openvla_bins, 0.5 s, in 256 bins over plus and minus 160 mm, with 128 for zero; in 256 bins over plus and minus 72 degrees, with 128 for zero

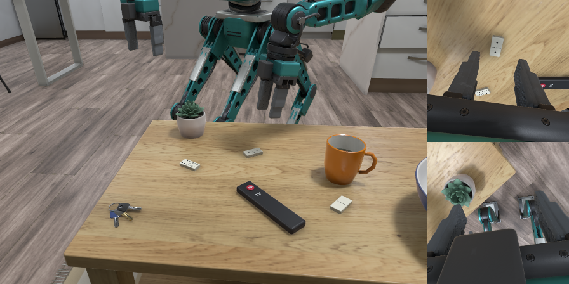R -184 -254 841, 2 87 49, -76 -30 57, 94. L 136 -82 766, -13 89 43, 39 44 -81, 47. Camera 428, -2 -87 -49

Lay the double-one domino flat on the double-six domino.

128 128 128 128 128 128 255 113 139 127 128 128 128 128
